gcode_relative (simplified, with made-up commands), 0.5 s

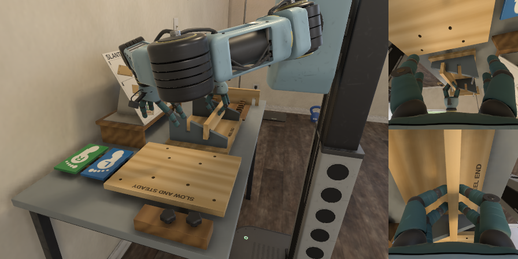R 326 -184 113, 0 1 -100, -100 0 0, 12, tips 18 -14 129, 19 14 130, -19 14 130, -19 -14 130. L 423 146 205, -11 -40 -91, 97 -26 0, 112, tips 19 66 131, 19 -66 131, -19 -66 131, -19 66 131. Base. Camera 91 821 499, 29 -86 -42, -95 -32 0

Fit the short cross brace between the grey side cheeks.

T1 G91 G1 X0.9 Y0.4 Z-13.4 A0.0 B0.0 C0.0 S0.0
T2 G91 G1 X-0.3 Y0.0 Z0.1
